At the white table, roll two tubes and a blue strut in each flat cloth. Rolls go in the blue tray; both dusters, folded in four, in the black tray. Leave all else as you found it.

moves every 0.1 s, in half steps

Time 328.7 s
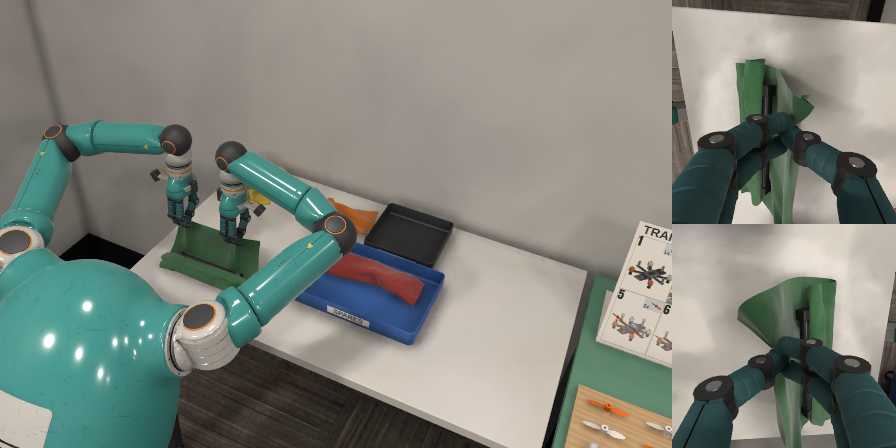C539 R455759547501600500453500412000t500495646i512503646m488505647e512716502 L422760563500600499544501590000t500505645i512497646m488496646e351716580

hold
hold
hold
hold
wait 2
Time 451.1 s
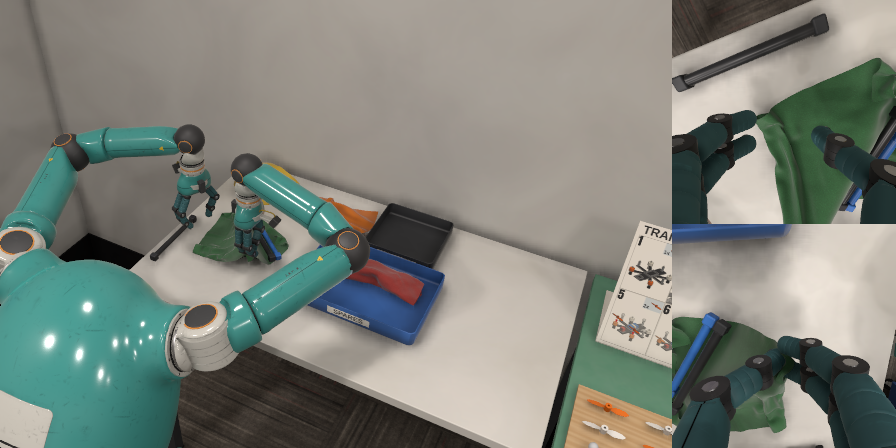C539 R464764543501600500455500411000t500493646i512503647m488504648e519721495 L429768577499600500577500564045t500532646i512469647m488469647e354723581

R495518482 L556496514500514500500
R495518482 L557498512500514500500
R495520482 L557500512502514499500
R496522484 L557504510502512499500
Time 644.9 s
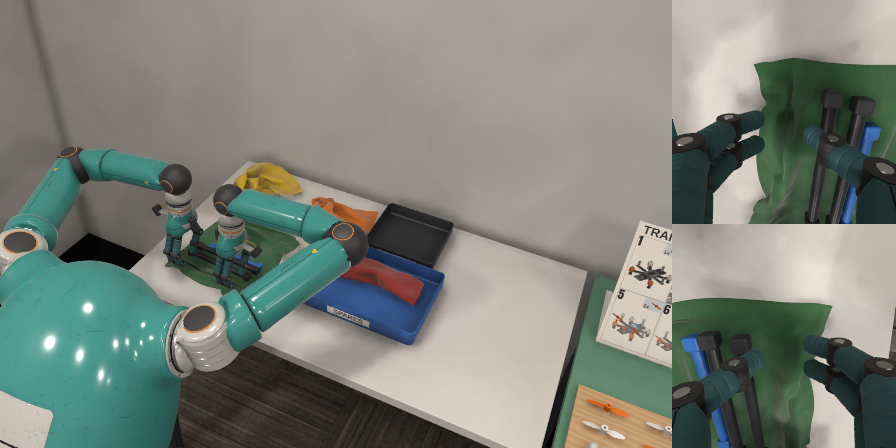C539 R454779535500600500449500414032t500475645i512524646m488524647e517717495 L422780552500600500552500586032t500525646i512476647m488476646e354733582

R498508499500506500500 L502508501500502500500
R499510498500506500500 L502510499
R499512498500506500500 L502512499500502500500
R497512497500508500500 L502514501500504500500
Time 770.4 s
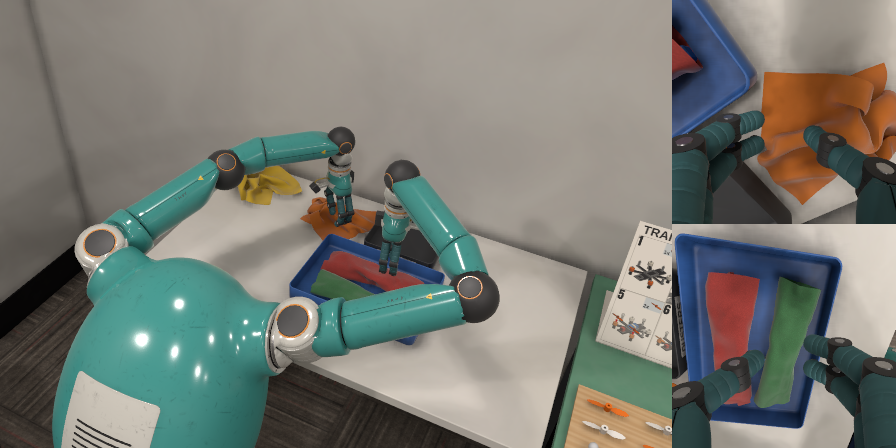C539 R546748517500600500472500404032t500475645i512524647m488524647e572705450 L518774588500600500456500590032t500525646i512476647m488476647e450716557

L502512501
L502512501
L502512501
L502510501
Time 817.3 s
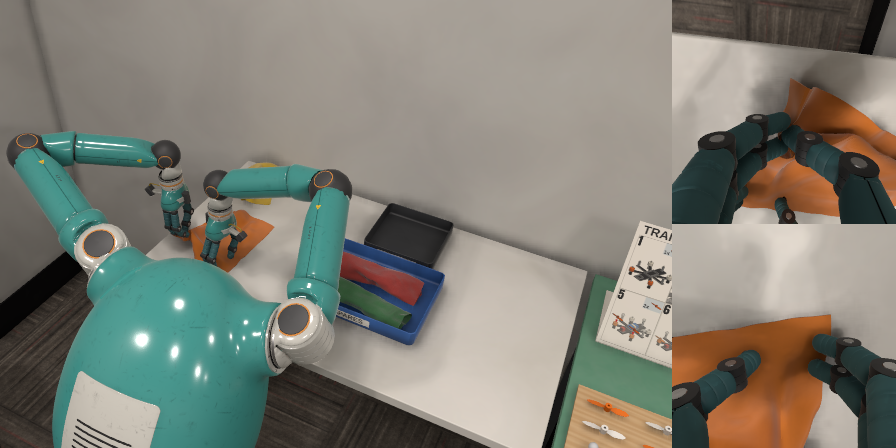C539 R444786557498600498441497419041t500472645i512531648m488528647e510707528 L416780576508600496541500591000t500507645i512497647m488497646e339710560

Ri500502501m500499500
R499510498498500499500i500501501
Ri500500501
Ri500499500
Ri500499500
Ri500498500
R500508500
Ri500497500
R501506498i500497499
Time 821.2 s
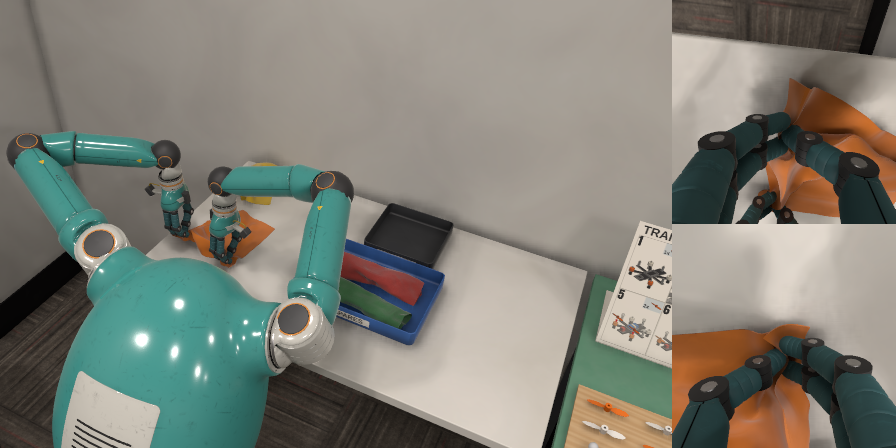C539 R446786560498600497441497419000t500493645i512504647m488504647e511708528 L416780576508600496541500591000t500507645i512497647m488497646e339710560

Rm500477488
hold
hold
R502500499500498500500 L502494501
R506492500502498501500 L504490499502500499500
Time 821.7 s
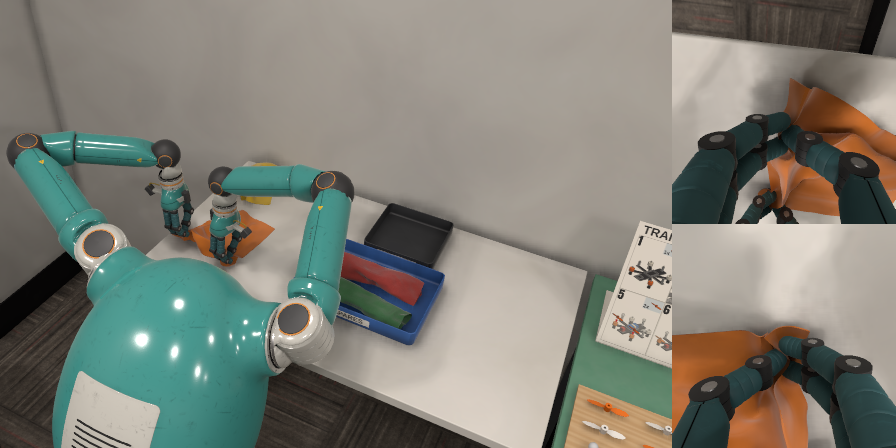C539 R447785560498600497442497419000t500494645i512504646m488504647e511708528 L416779576508600497541500591000t500507645i512497647m488497646e339710560

R506486502504496499500i500480489 L506486500
R506482502504496499500 L504484499502502499500
R508480502504496501500 L504484499
R508478500504496501500 L507482498502500499500
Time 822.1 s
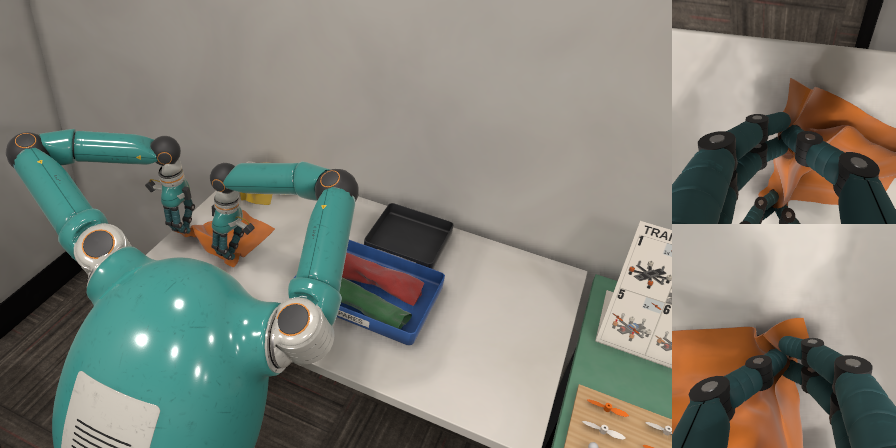C539 R448782560498600500444499417000t500494645i512504646m488504647e513706527 L417776576509600498542498591000t500507645i512497647m488497646e339710560

R508476500504496501500 L509480498504500499500
R508476500504496501500 L509480498
R510474501506496502500 L509480498502502499500
R511474499506494502500 L509478498
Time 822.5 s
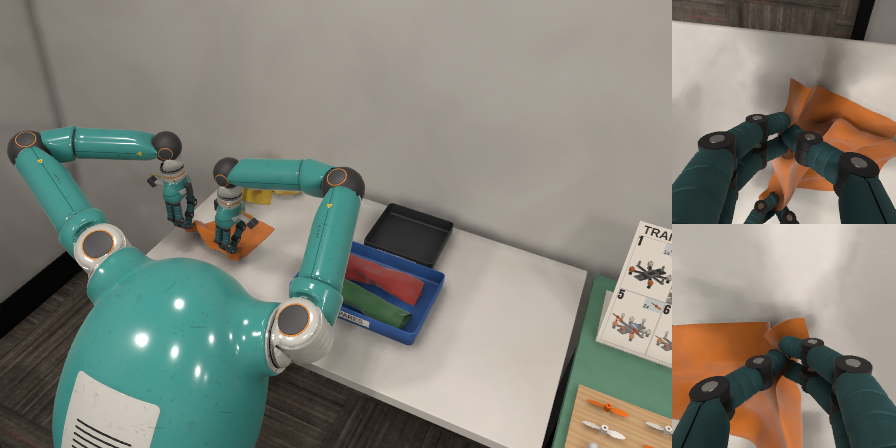C539 R450776561497600504447502415000t500494645i512504646m488504647e516703525 L420771575510599501542495591000t500507645i512497647m488497646e340709560

R511474499506494502500e512478487 L509476496502500499500
R511472499504496499500 L511476497504500499500
R513470499504496499500 L511476497
R513472499504496499500 L511476497502500499500
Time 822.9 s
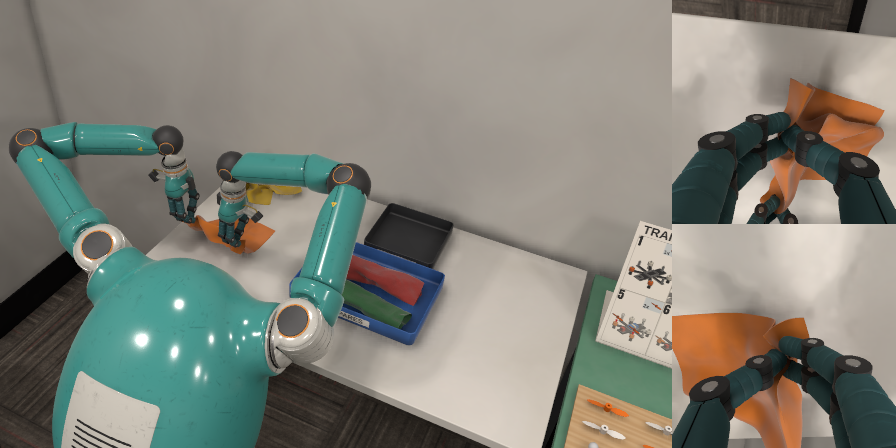C539 R453770560497600508450505413000t500494645i512504646m488504647e519699522 L422766575510599503542493590000t500507645i512497647m488497646e341707560

R515472500504498499500 L513476498503500497500
R513470498504498499500 L513474498
R516470496502496499500 L511474497502502499500
R518470497502496499500 L511474497504502499500
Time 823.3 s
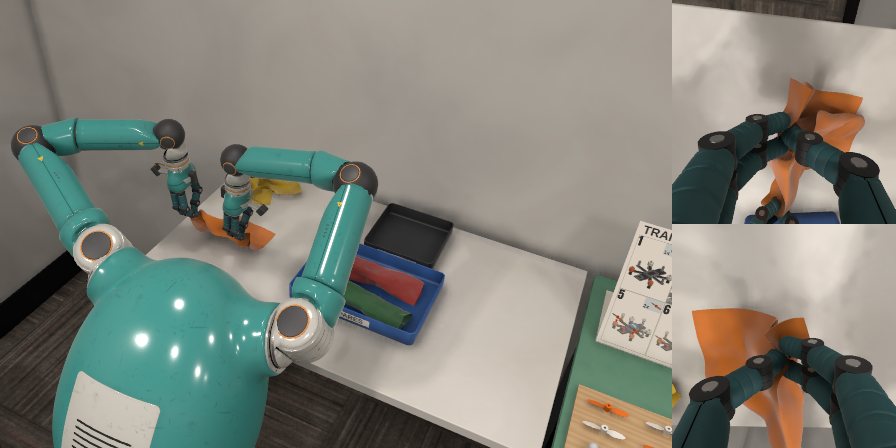C539 R456764560498599510452508412000t500494645i512504646m488504647e522696520 L424760574512599505543490590000t500507645i512497647m488497646e343706561

R517470499504498499500 L514474496504500499500
R516468496504498499500 L514472496502500499500
R516470494502496499500e511480482 L512474495503500497500
R516470496502496499500 L510474494
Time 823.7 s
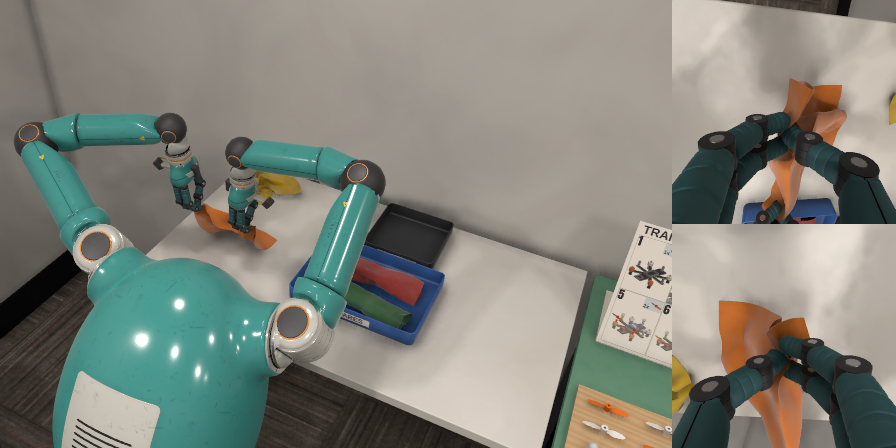C539 R459758559498599513454511412000t500494645i512504646m488504647e525693516 L427755574513599507542487590000t500507645i512497647m488497646e345704561

R514470496505498497500 L510474494504500499500
R514470494505498497500 L510474494504500499500
R512470493504498499500 L510474494505500497500e507500506
R510470493504500499500e512494489 L509474492505500497500e505502505
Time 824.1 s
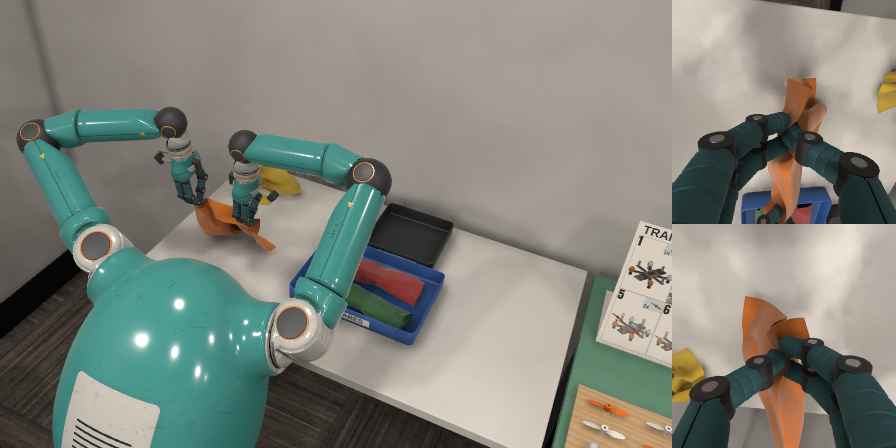C539 R462750558499599517456515412000t500494645i512504646m488504647e528689513 L429749572515598511542483589000t500507645i512497647m488497646e346702562

R510470493505500497500e512502495 L507476491505500497500
R510472493505500497500e510500494 L507474490505500497500
R509472490505502497500e507492490 L507474490
R507472490505502497500e507494491 L505478489504500499500
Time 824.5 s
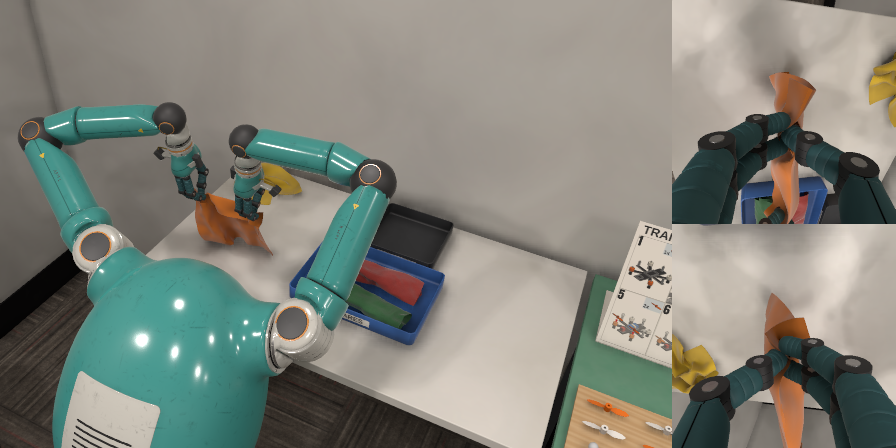C539 R464744556501598521455519413000t500494645i512504646m488504647e530689511 L431743570516598514541480589000t500507645i512497647m488497646e347701562

R505472489505500497500e507500496 L505478491505500497500e505500504
R507474490505500497500e507500496 L505478491505500497500e507502506
R507478490 L505480491
R505476489502500499500 L505478489502500499500
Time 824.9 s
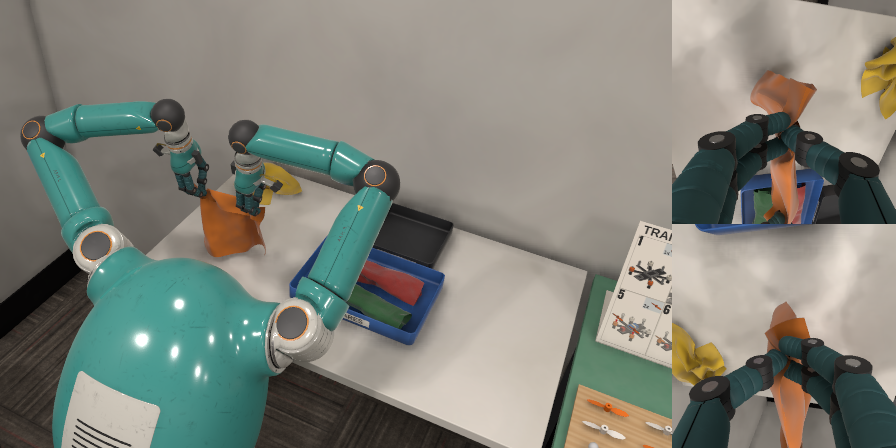C539 R466739554502597524456522413000t500494645i512504647m488504647e532688510 L432739568518597517541477588000t500507645i512497647m488497646e349701563

R503478488505500497500 L503480490502500499500
R503480488 L503482490504500499500
R503480490502500499500 L503484490504500499500
R503480490502500499500e505500497 L502486492502500499500
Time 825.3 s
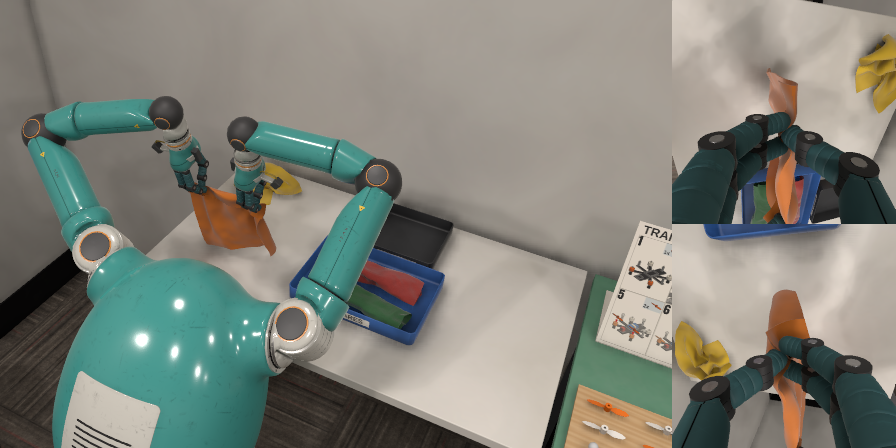C539 R466734551504596526456525414000t500494645i512504647m488504647e532686507 L433735566519596520541474587000t500507645i512497647m488497646e350699562

R503484490502500499500e504504501 L502486492502500499500e503500503
R502488492502502499500e503506503 L502486494e505502505
R501492496 Le503500503
hold
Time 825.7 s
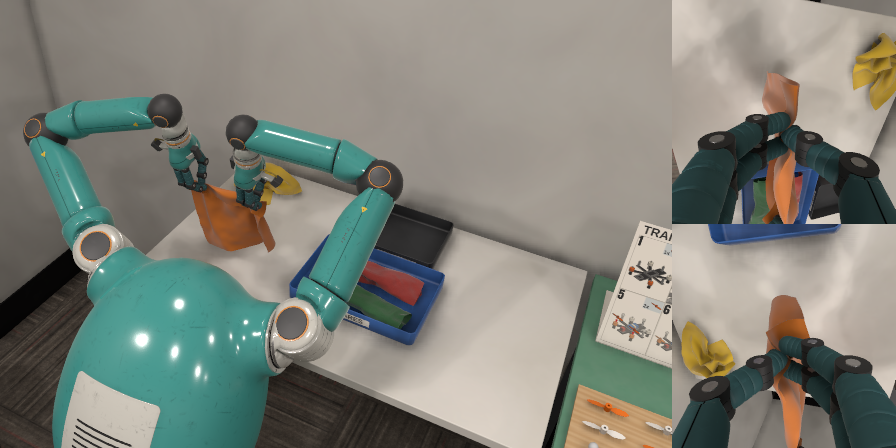C539 R467732550505596528455527415000t500494645i512504647m488504647e533686508 L433733565519596521541473587000t500507645i512497647m488497646e350699563

R500500500
L501500498501500498500
hold
hold
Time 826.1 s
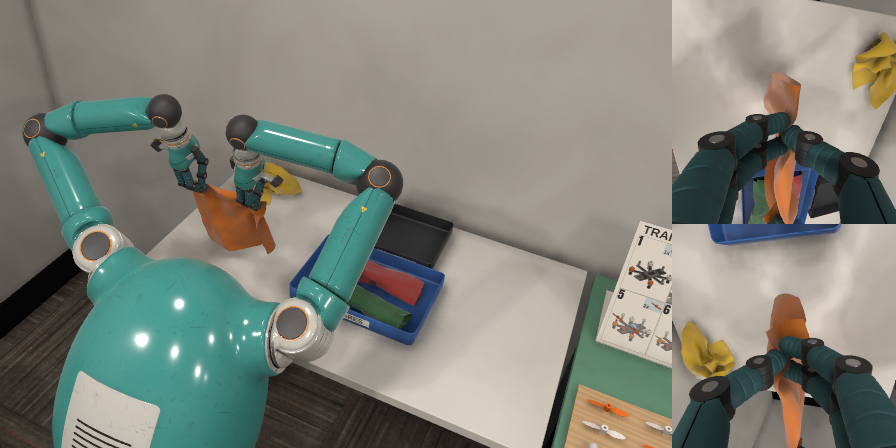C539 R467732550505596528455527415000t500494645i512504647m488504647e533686508 L433733565520596521540473587000t500507645i512497647m488497646e350699563

hold
hold
hold
hold
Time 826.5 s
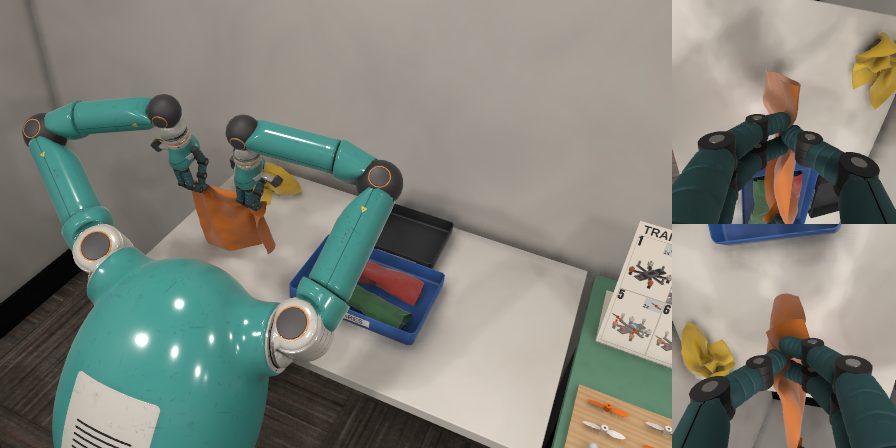C539 R467732550505596528455527415000t500494645i512504647m488504647e533686508 L433733565520596521540473587000t500507645i512497647m488497646e350699563

hold
hold
hold
hold
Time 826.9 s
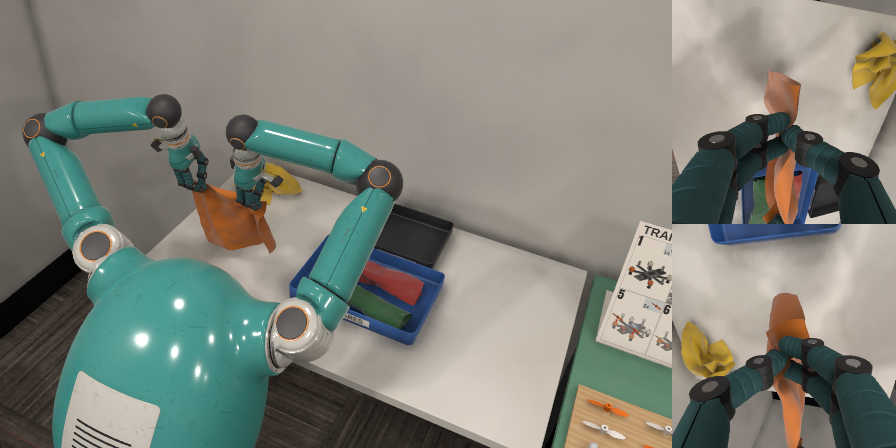C539 R467732550505596528455527415000t500494645i512504647m488504647e533686508 L433733565520596521540473587000t500507645i512497647m488497646e350699563

hold
hold
hold
hold
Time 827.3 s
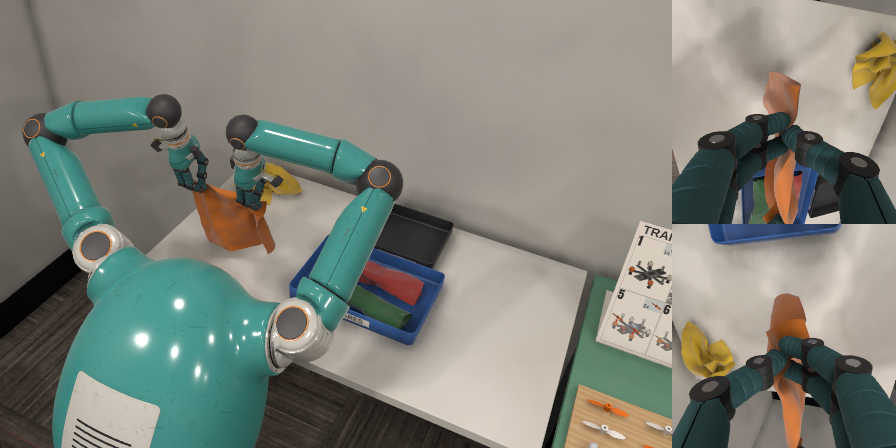C539 R467732550505596528455527415000t500494645i512504647m488504647e533686508 L433733565520596521540473587000t500507645i512497647m488497646e350699563

hold
hold
hold
hold
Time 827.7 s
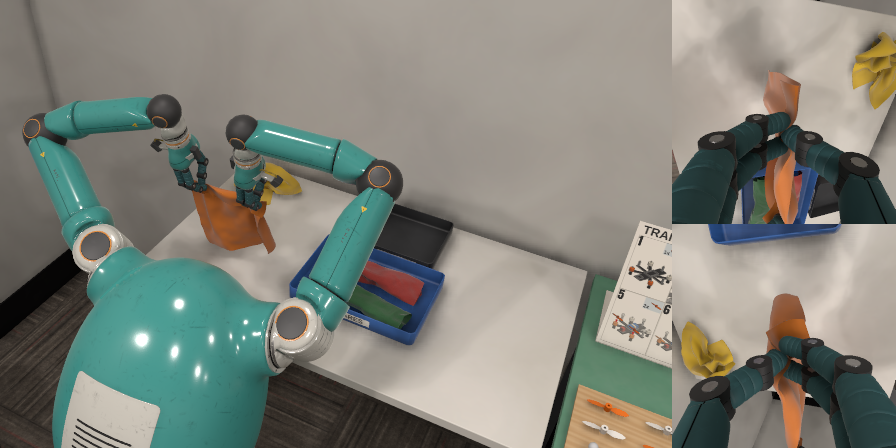C539 R467732550505596528455527415000t500494645i512504647m488504647e533686508 L433733565520596521540473587000t500507645i512497647m488497646e350699563

hold
hold
R500502500498498499500 L500502500499500502500
R501504498497496497500 L498504499499502504500
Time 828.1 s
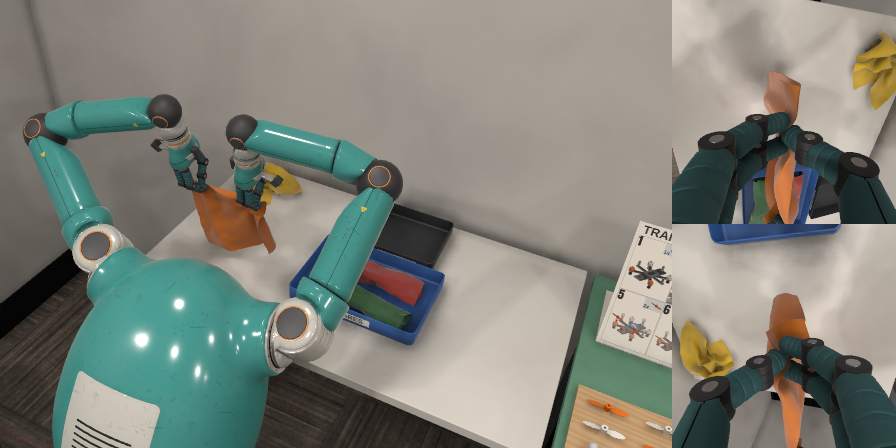C539 R467732550505596527456526414000t500494645i512504647m488504647e533687508 L433733565519596521541473587000t500507645i512497647m488497646e350699563

R501506498495494496500 L498506499498504506500
R501506498494492498500 L498508499498506508500
R501508498492492498500 L498510499498506508500
R501508498491492495500 L498510499498506508500
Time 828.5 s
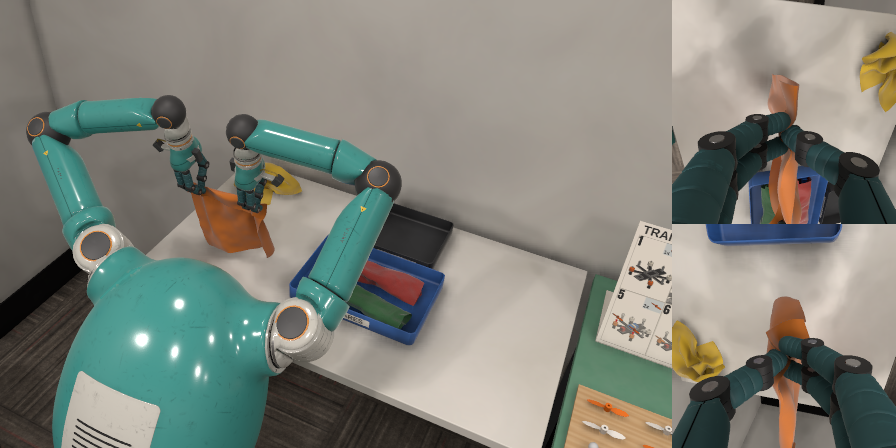C539 R467734549506597523462523411000t500494645i512504646m488504647e532688509 L432735565515597519545477586000t500507645i512497647m488497646e352699564

R499510498491492495500 L499510498497506510500
R499510498493492496500 L499510498495506509500
R501508498492492498500 L498510499495506509500
R501508498490492497500 L498510499498506508500
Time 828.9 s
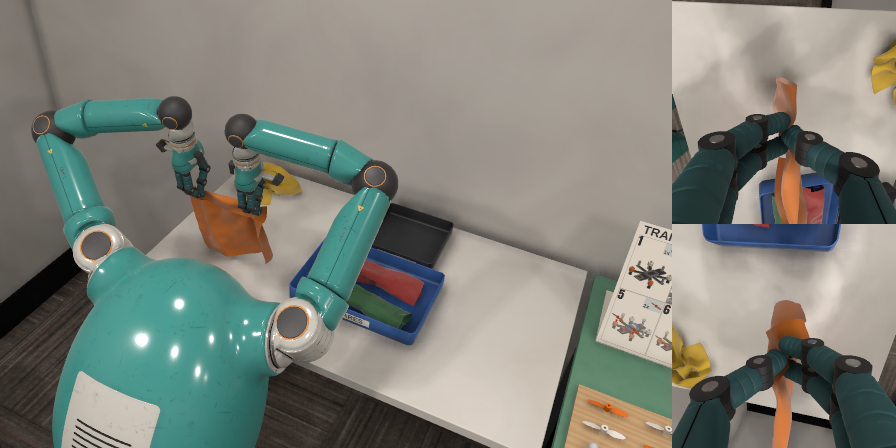C539 R467736549507598517468518407000t500494645i512504646m488504647e531689511 L432737564509598515551482584000t500507645i512497647m488497646e354698565

R499508498491492495500 L498508499498506508500
R499508498493494496500 L499508498498506508500
R501506498495494496500 L499506498498506506500
R501506498496496499500 L500506500499504504500
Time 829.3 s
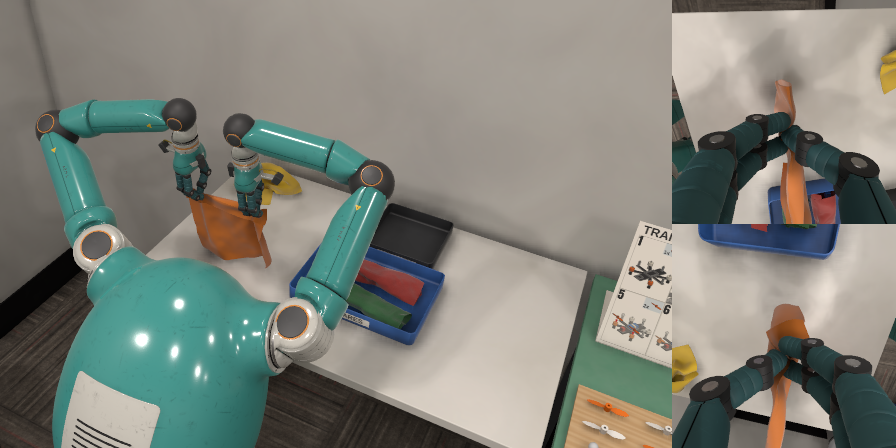C539 R467737548509599513473515405000t500494645i512504646m488504647e530690513 L431738564505599514555486582000t500507645i512497647m488497646e356698566

R500504500498498499500 L500504500
R500500500
hold
hold
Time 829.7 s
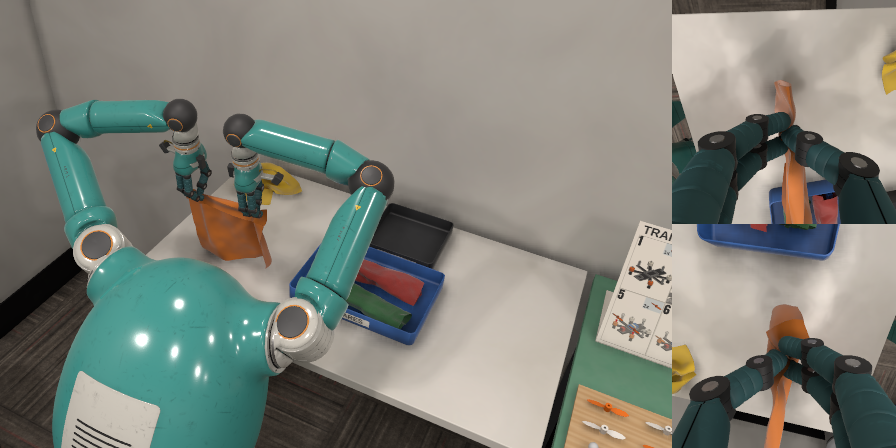C539 R467737548509599512473514405000t500494645i512504646m488504647e530691513 L431739564505599513555486582000t500507645i512497647m488497646e356698567

R500500500
hold
hold
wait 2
R500502500498498499500 L500496500
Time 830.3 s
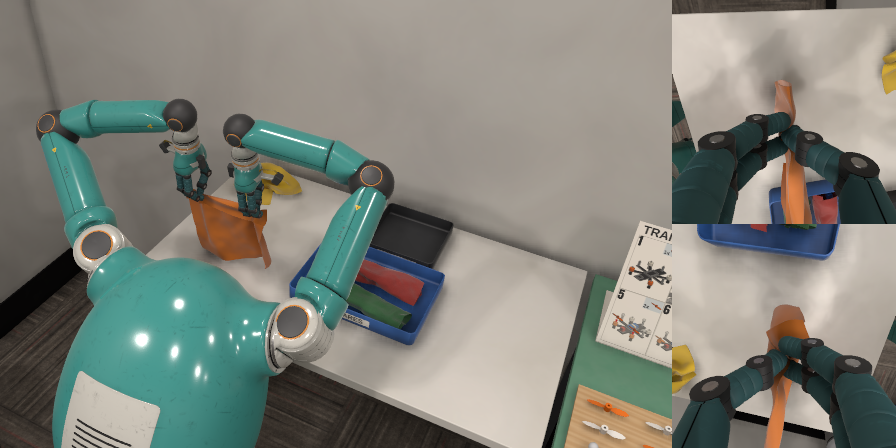C539 R467737548509599512473514405000t500494645i512504646m488504647e530691513 L431739564505599513555486582000t500507645i512497647m488497646e356698566

L501494498
R499504498496496499500 L501492498
R499504498496496499500 L501490498500498500500
R498506499496496499500 L499488498
